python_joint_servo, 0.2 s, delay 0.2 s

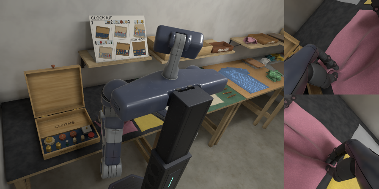R joints -16 -15 -10 111 -12 -59 16, 366 -74 15, 1 0 -100, 98 21 1, 1, tips 16 38 123, 23 54 125, 7 55 124, -10 43 56, -22 42 51. L joints -28 -18 11 113 1 -58 5, 372 125 16, 1 -1 -100, -97 24 -1, 6, tips 15 -35 124, 25 -50 125, 6 -62 124, -10 -41 57, -22 -41 52. Torso joints 615. Base. Camera -476 520 996, 64 -50 -59, -52 -84 15
right.servo_j([-0.286, -0.266, -0.170, 1.931, -0.212, -1.031, 0.277])
right.gripper.move(0.001)
right.move_thumb(0.016, 0.038, 0.123)
right.move_index(0.023, 0.054, 0.125)
right.move_middle(0.007, 0.055, 0.124)
right.move_ring(-0.010, 0.043, 0.056)
right.move_little(-0.022, 0.042, 0.051)
left.servo_j([-0.497, -0.313, 0.200, 1.964, 0.011, -1.005, 0.087])
left.gripper.move(0.006)
left.move_thumb(0.015, -0.035, 0.124)
left.move_index(0.025, -0.050, 0.125)
left.move_middle(0.006, -0.062, 0.124)
left.move_ring(-0.010, -0.041, 0.057)
left.move_little(-0.022, -0.041, 0.052)
torso.move(0.615)
base.move(0.000, 0.000, 0.000)

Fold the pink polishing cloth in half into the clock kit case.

right.servo_j([-0.286, -0.265, -0.171, 1.933, -0.212, -1.039, 0.276])
right.gripper.move(0.000)
right.move_thumb(0.016, 0.044, 0.121)
right.move_index(0.022, 0.050, 0.124)
right.move_middle(0.006, 0.051, 0.123)
right.move_ring(-0.011, 0.043, 0.056)
right.move_little(-0.021, 0.041, 0.051)
left.servo_j([-0.497, -0.312, 0.201, 1.964, 0.011, -1.007, 0.084])
left.gripper.move(0.000)
left.move_thumb(0.016, -0.044, 0.121)
left.move_index(0.023, -0.044, 0.123)
left.move_ring(-0.010, -0.042, 0.056)
left.move_little(-0.022, -0.042, 0.051)
